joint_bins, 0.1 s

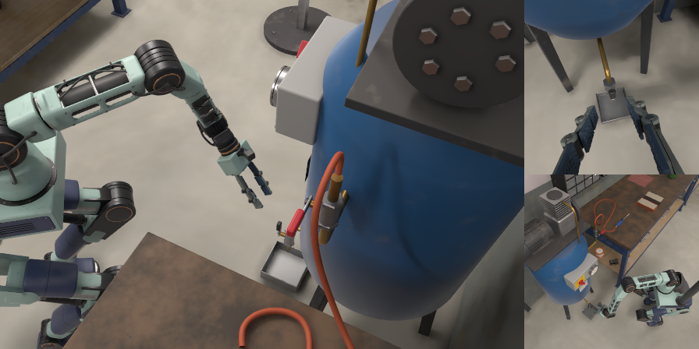R joints -12 76 14 87 84 -46 -41, 608 76 380, 42 -44 -80, -62 -78 10, 50. Torso joints 86. Camera 415 -769 1628, 14 59 -80, 98 -20 2

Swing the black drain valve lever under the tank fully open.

done
